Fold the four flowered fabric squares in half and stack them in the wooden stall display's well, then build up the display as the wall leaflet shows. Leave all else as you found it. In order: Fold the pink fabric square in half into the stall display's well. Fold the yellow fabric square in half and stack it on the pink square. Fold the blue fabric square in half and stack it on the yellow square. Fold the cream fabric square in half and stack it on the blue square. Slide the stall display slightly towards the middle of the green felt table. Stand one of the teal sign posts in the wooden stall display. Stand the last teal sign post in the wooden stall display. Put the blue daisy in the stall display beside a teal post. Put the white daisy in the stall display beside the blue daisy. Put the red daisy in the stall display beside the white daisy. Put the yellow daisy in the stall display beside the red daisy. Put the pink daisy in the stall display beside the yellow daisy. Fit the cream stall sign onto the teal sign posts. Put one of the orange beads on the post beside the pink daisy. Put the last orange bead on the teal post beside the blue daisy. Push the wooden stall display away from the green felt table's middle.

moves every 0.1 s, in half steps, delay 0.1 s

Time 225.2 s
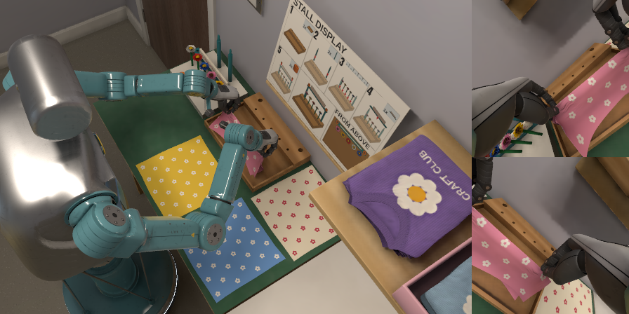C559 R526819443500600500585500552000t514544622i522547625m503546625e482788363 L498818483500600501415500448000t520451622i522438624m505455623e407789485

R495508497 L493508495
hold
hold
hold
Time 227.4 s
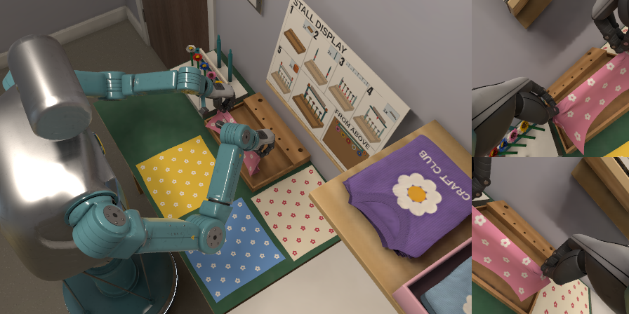C559 R524814441500600500585500552000t514544622i522547625m503546625e482788362 L494811480500600500415500448000t521451622i522438624m505455623e407788486

R497486496502500500500 L495480495
R498488498 L495484497
R498492498 L497488496
hold
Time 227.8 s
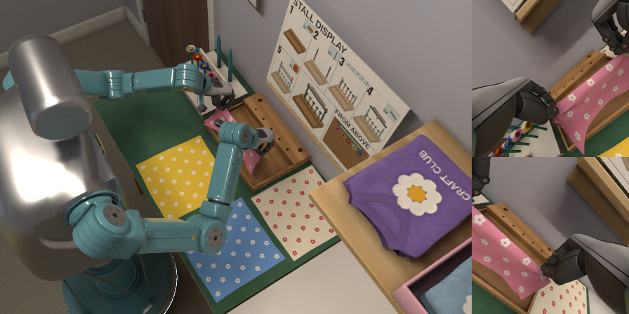C559 R523811441500600501586500552000t514544622i522547625m503546625e482788362 L493807479500600500415500448000t521451622i522438624m505455623e408788486

L500498500
hold
hold
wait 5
R496500499 L493502495
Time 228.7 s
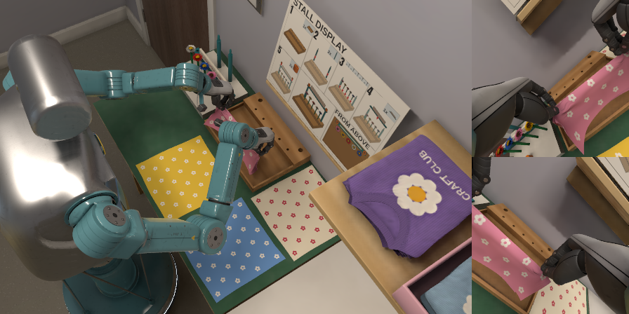C559 R523811441500600500585500552000t514544622i522547625m503546625e483788362 L493806479500600500415500448000t521451622i522438624m505455623e408787486

R491502497 L486504492
R491506497498502500500 L482508491500500498500e483508507
R492508499 L482512491
R496512501 L489518496
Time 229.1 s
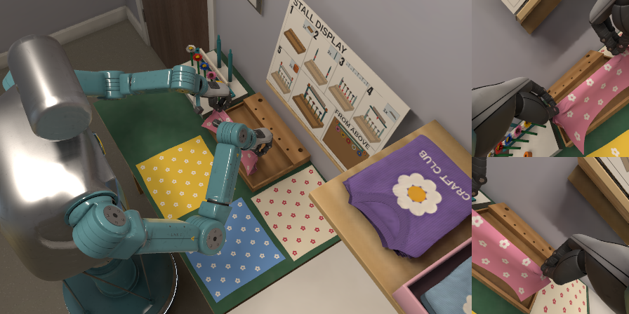C559 R522812440500600500586500551000t514544622i522547625m503546625e482788361 L490807478500600500414500448000t521451622i522438624m505455623e406788487

R500514500 L496522499
R504518501 L500526500
R505522503 L502530502
R505522505 L501530504
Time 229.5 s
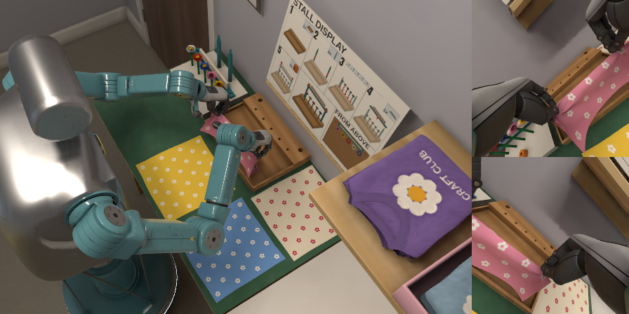C559 R522815440500600500586500551000t514544622i522547625m503546625e481789361 L489811477500600500414500448000t521451622i522438624m505455623e404790486

R505522505 L503528504
R507520505 L505526503
R509518505 L507526503
R509516505 L509524506
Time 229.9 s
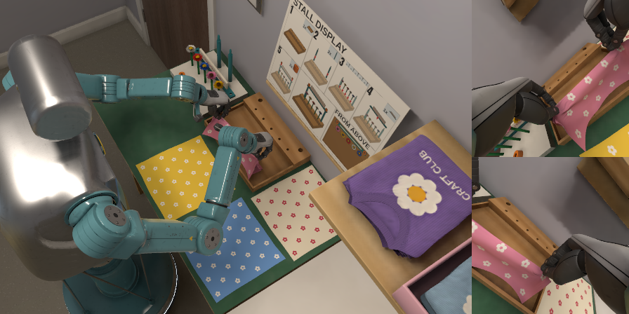C559 R523820442500600500586501551000t514544622i522547625m503546625e480790362 L490818478500600500415500448000t521451622i522438624m505455623e402792486

R509514505 L514522510
R509514506 L519520513
R511514506 L519520513
R511516506 L519520513
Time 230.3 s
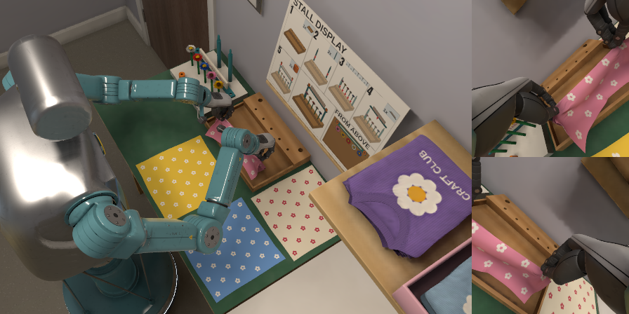C559 R525823443500600500586500551000t514544622i522547625m503546625e480790363 L493823480500600500415500448000t521451622i522438624m505455623e403792485

R509516506 L516518511
R509514506 L516516511
R511514506 L519514513
R511514506 L521514513
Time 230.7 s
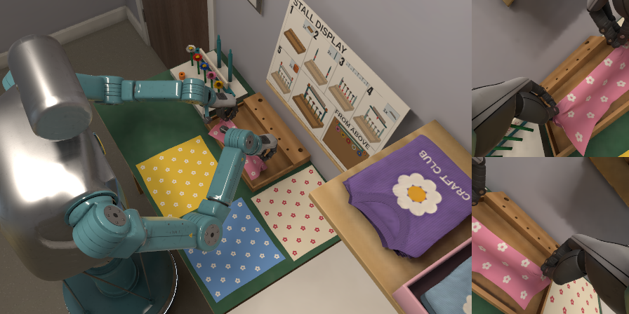C559 R527826444500600500586500551000t514544622i522547625m503546625e480789364 L497827483500600500414500448000t521451622i522438624m505455623e404792484

R511514506 L521514513
R511514506 L521514513
R512514508 L521512513
R511512506 L519510513
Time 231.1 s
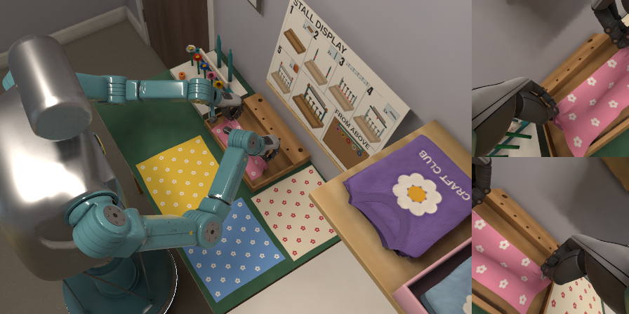C559 R530829446500600500586500551000t514544622i522547625m503546625e480789366 L501830485500600500415500448000t521451622i522438624m505455623e408790483

R509512506 L518508511
R507510503 L514506508
R507506503 L509504506
L505502503
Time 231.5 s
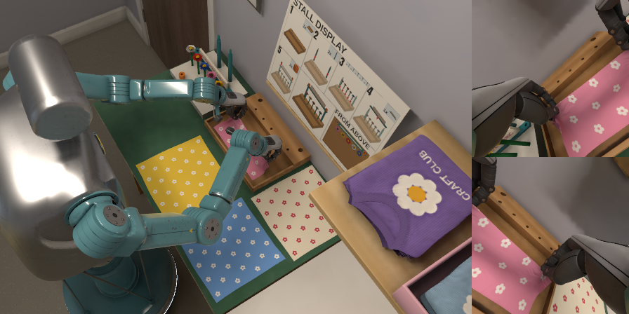C559 R531831447500600500586500551000t514544622i522547625m503546625e480788368 L505831488500600500415500448000t521451622i522438624m505455623e411788482

L502500502
hold
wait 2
R502502502 L504502501
R505506503500498500500 L507506505
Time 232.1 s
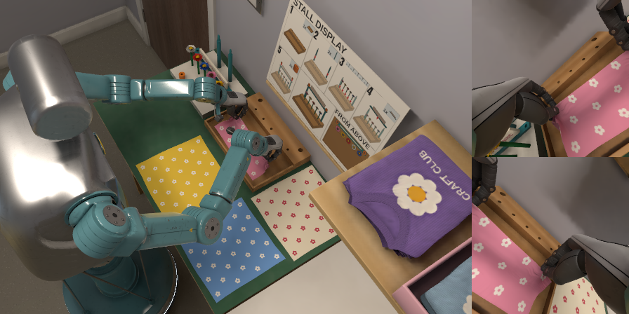C559 R532831447500600500586500551000t514544622i522547625m503546625e480788368 L505831488500600500414500448000t521451622i522438624m505455623e411788482

R507508505 L511508506
R507508507 L512510508
R507510507 L514510508502500500500
R507512505 L512512508
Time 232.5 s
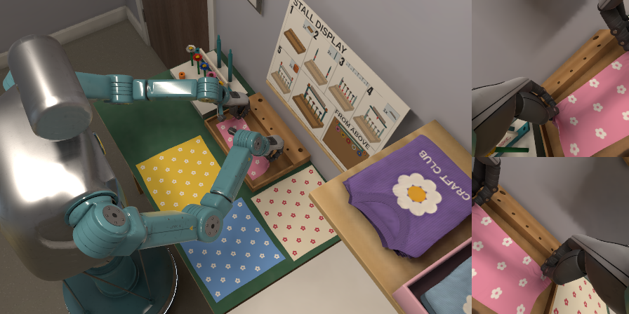C559 R533833448500600500585500552000t514544622i522547625m503546625e480787369 L508833489500600500414500448000t521451622i522438624m505455623e413787481

R509514503 L509512506
R509514505 L509514505
R507514505 L509514505
R505514503 L507514503
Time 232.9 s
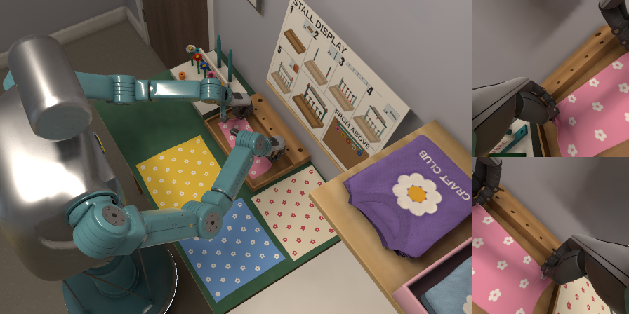C559 R535836449500600500585500552000t514544622i522547625m503546625e480786371 L510836491500600500414500448000t521451622i522438624m505455623e415786480

R505512503 L505512503
R505508503 L502508502
hold
L500502500
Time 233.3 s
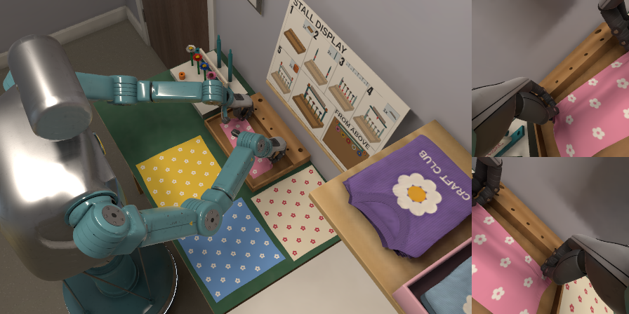C559 R536838450500600500585500552000t514544622i522547625m503546625e480785373 L511838491500600500414500448000t521451622i522438624m505455623e416785479

hold
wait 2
Rt505525487i496481490m502492495 Lt499478487i499515494m500505496
Rt503509495i499496497m501504498 Lt497496496i499507498m500493500
Rt501488501i500514501m501517501 Lt495517502i499497501m500480502
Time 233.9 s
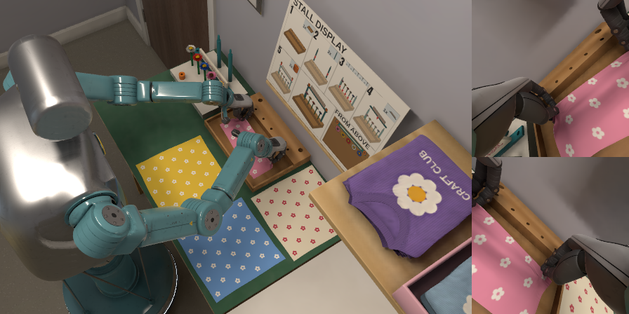C559 R536838450500600500585500552000t514544622i522547625m503546625e480785373 L511838491500600500415501448000t521451622i522438624m505455623e416786479

Rt501480502i500520501m500519501 Lt495524503i500493501m500482502
Rt501480503i500517501m500518502 Lt495526503i500491502m501479502
Rt500488501i499511500m501510500 Lt498514501i500495501m500489501
Rm501505500 Lt499504500m500494501
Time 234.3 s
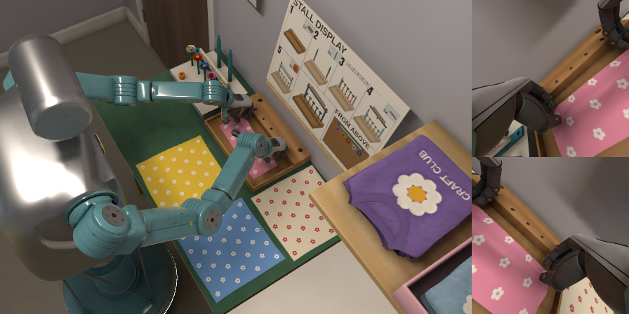C559 R536838450500600500585500552021t515528624i522565626m503564625e480785373 L511838491500600500415501448023t516472624i521432625m504436624e416786479

Rt500499500
Lm500501500
hold
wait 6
R499490496 L498488502
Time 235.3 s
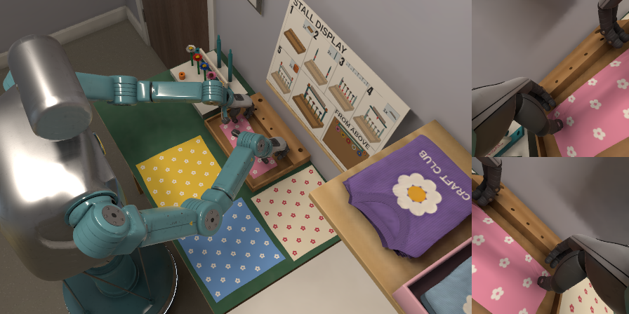C559 R536838450500600500585500552030t515524624i521569625m504569625e480785373 L511838491500600500415501448030t515476624i521430626m504430625e416786479

R499478492 L494476503
R496464489e512500478 L488464502498500502500
R491458485 L482458499
R481458483 L476456492e480502524
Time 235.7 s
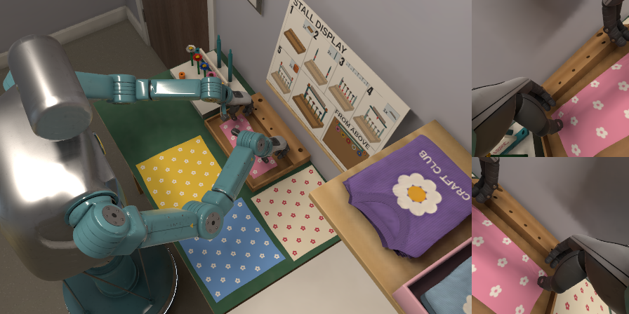C559 R535834448500600500585500552030t515524624i521569625m504569625e481786370 L509834492500600500415500448030t515476624i521430626m504431625e415786481

R470462481 L469462485
R461466474500500500500 L459468477
R452472470 L452472470
R448482469 L448480469
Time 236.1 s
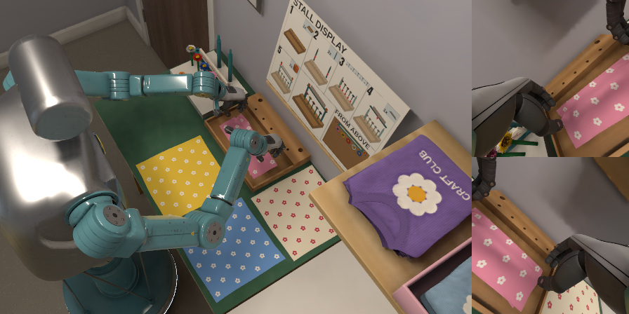C559 R530826444500600500585500552030t515524624i521569625m504569625e481788364 L503826489500600500415500448030t515476624i521430626m504431625e410787485

R448490469 L448490469
R448498469 L448498469
R450500468 L448500469
R452500470 L450500470
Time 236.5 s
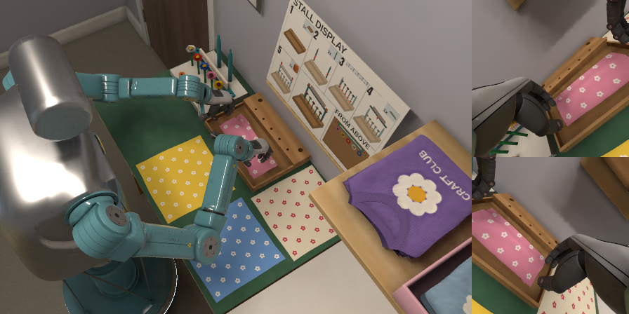C559 R519823437501600500585499552030t515524624i521569625m504569625e478793356 L492823482500600500415500448030t515476624i521430626m504431625e402792486

R455500474 L455500474
R461502476 L461502476
R468502481e492506477 L468500481
R475502486 L477500486
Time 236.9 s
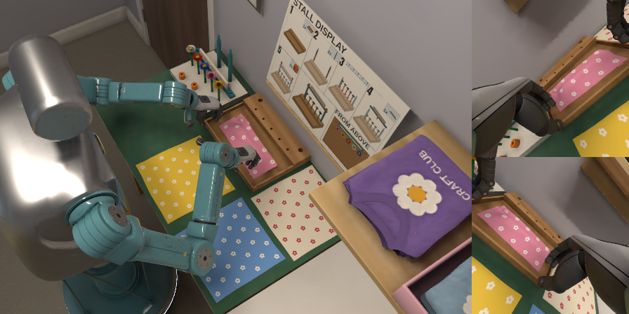C559 R509823431501600500585499552030t515524624i521569625m504569625e475797350 L482823476500600500415500448030t515476624i521430626m504431625e394796486

R482500491 L484500491
R491500494 L491502494
hold
hold
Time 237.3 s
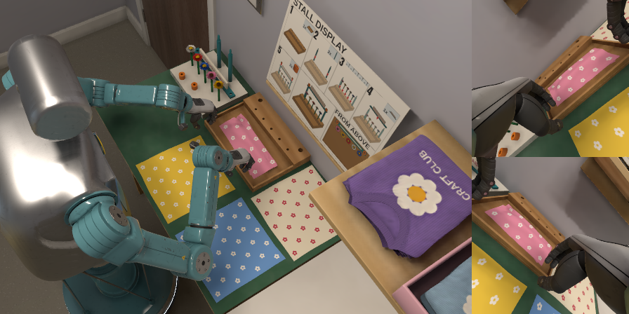C559 R505823429500600500585500552030t515524624i521569625m504569625e474798347 L478823474500600500415499448030t515476624i521430626m504431625e392797485

hold
R509500505 L509500506500502500500
R518502507 L519502513
R528506511500502500500 L530504519
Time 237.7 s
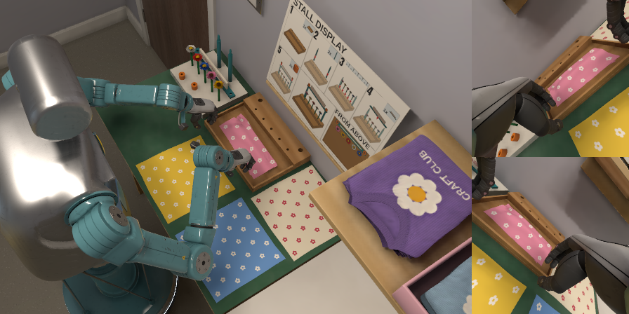C559 R506823429500600500585500552030t515524624i521569625m504569625e474797347 L479823475499600500414499449030t515476624i521430626m504431625e392797486

R535508514 L536508522500502500500e522486508
R537514516500502500500 L539514528500504498500
R540518517500504500500 L540520529
R537522516 L539524526500502500500
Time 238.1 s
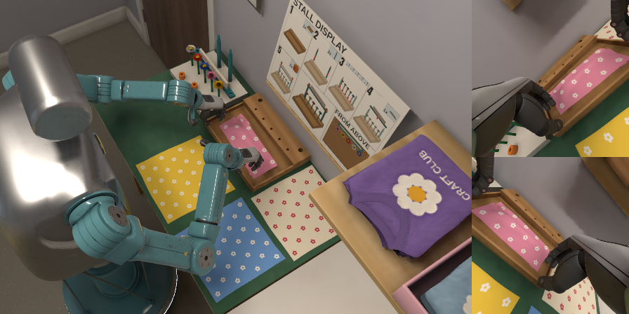C559 R514826432500600499586500551030t515524624i521569625m504569625e476796350 L487825480500600500413499450030t515476624i521430626m504431625e396794487

R535526514502504500500 L534528522500504500500
R533530512 L530530521
R528532511500502500500 L526534518
R522538508 L521536515
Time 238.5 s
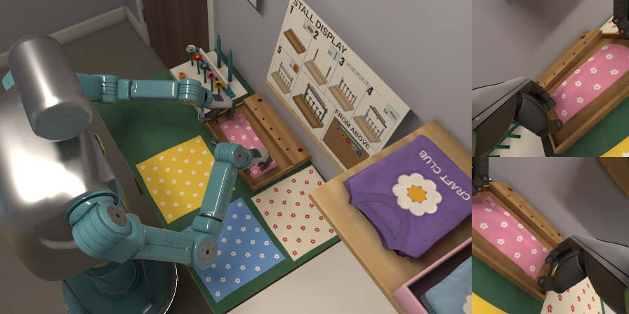C559 R521831435500600500587500549030t515524624i521569625m504569625e477795354 L494831485499600500412499452030t515476624i521430626m504431625e401792486

R518540507 L516538509
R511536506 L509536506
R507530503 L505532503
R502522502 L502524502
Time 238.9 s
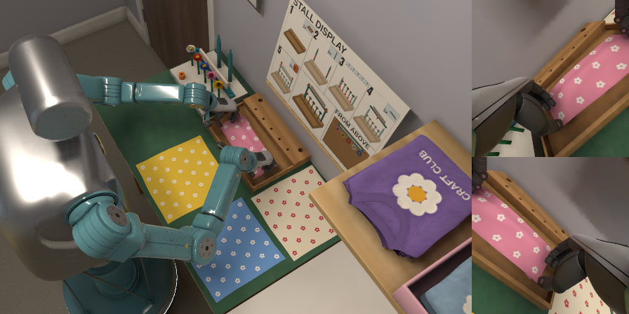C559 R524839437499600500588501548030t515524624i521569625m504569625e476795357 L497839486499600500412499452030t515476624i521430626m504431625e403792484

R500516500 L500516500
L500508500
R500504500
hold
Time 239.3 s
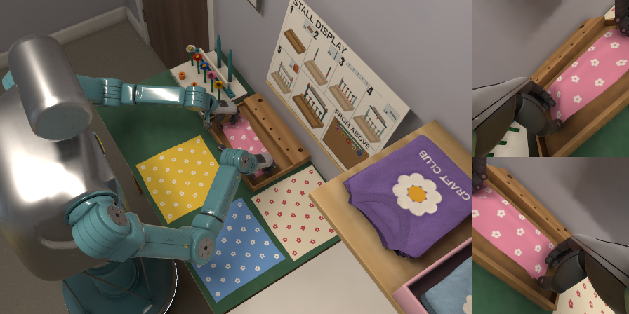C559 R524842437500600500588500548030t515524624i521569625m504569625e475795357 L497842486500600500412500452030t515476624i521431625m504431625e403793483

Ri500501500
hold
hold
R500504500
L498506500
R500506500
Li501500500
Ri500502501
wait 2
L500506500
hold
Ri500503501
hold
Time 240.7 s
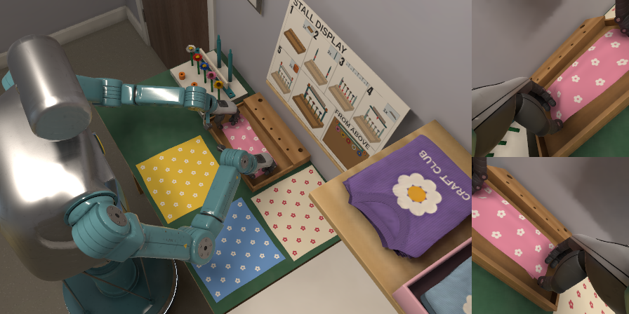C559 R524842437500600500588500548030t515524624i521569626m504569625e475795357 L497842487500600500412500452030t515476624i521431625m504431625e403793483

hold
R500508498500500500500 L498506500500502500500i500500501m500500501
R500508498502500498500i501503500 L498508500
R498508498501500496500 L498508498502500498500
R500508498501500496500 Li499499500m500499500
R500508500502500498500
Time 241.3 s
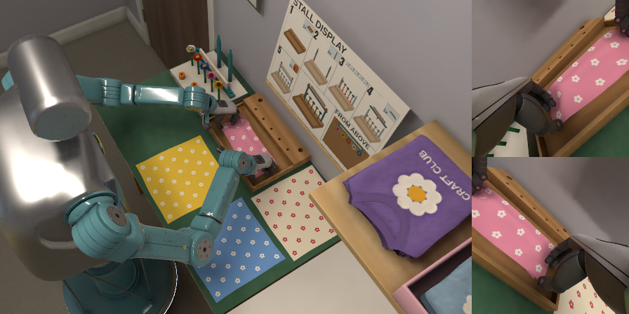C559 R524842437502600502588498548030t515524624i521569625m504569625e474796356 L497842487501600500412501453029t515476624i521432626m504431626e402794483

L498508500500500500500
R500506500
hold
R500506500500500498500
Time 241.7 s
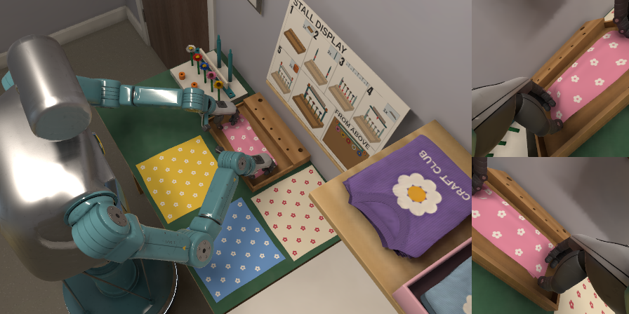C559 R524842437503600502587496548031t515524624i522571625m504569625e474796356 L497842486503600501412504452030t515476624i521431626m504431625e401794483

Rt501500501 Li501499499
Ri499500500 Lt501500501
hold
Ri500499500 L500508500i500499500
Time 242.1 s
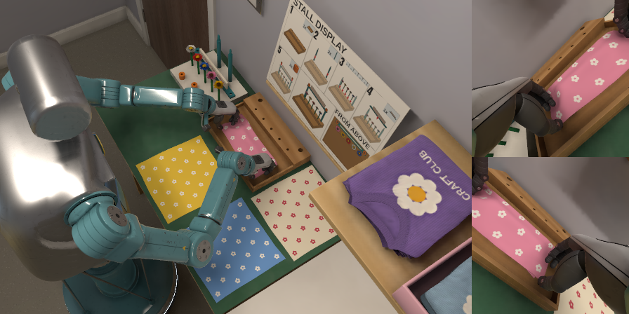C559 R524842437504600502587495548031t515525625i521571626m504569625e474796355 L497842487503600501412503452030t515475624i521431625m504431625e401794483

Li500500501
R502508500i500499500
R502508500498500502500i500499500 L500508500498500502500
R502508500497500505500 L500508500499500504500
Rt501499500
